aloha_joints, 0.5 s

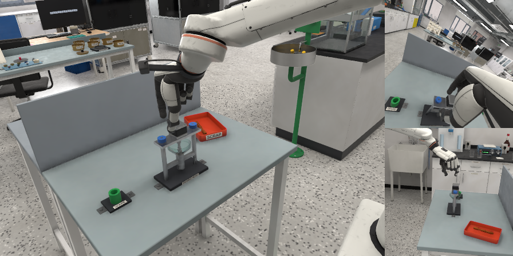R joints -24 1 107 -62 55 67, 642 139 237, 18 1 -98, 86 -49 16, 28, tips 21 32 176, 22 101 178, 9 62 103, -14 57 92, -31 56 82. Torso joints 474. Base. Camera 136 623 574, 58 -67 -47, -77 -63 -5
[-0.422, 0.026, 1.874, -1.079, 0.958, 1.168, 0.21, 0.021, 0.032, 0.176, 0.022, 0.101, 0.178, 0.009, 0.062, 0.103, -0.014, 0.057, 0.092, -0.031, 0.056, 0.082, 0.474, 0.000, 0.000, 0.000]

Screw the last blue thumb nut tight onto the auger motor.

[-0.491, -0.105, 2.037, -1.255, 0.932, 1.404, 0.20, 0.020, 0.032, 0.176, 0.022, 0.101, 0.178, 0.009, 0.062, 0.105, -0.014, 0.057, 0.094, -0.030, 0.055, 0.084, 0.474, 0.000, 0.000, 0.000]
